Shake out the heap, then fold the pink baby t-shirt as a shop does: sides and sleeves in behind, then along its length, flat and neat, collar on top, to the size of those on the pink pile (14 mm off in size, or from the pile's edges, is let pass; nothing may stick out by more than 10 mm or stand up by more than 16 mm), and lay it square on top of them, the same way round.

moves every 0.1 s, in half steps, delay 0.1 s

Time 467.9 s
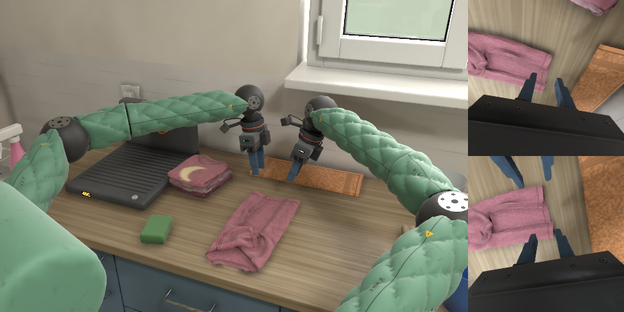C528 R539665526469595507541507591036e588614398 L515665536513598487541507591037e391615492

hold
R499498499
R500498497 L500496497
hold
hold
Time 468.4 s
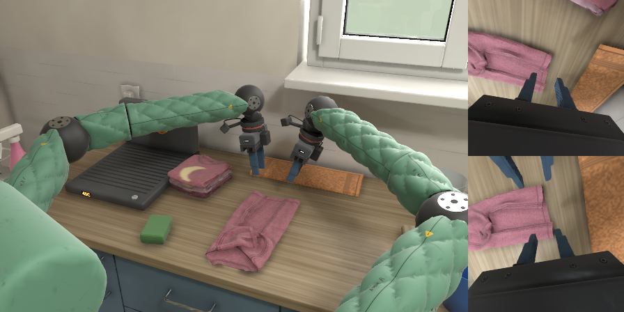C528 R539665526469595506541507591036e588614398 L515665536513598487541507591037e391615492

R499496499
hold
R499502499 L499504499
R499512499 L499514499
R499526499 L499526499
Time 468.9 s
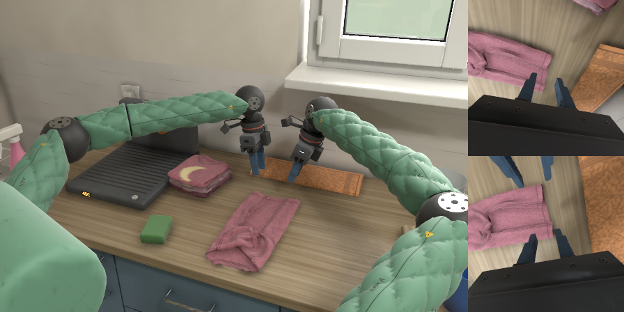C528 R539666526469595507541507591036e588614398 L515666536513598487541507591037e391615493

R499540499 L499538499
R499548499 L497546497
R499548499 L497548497
R499546499 L496548498
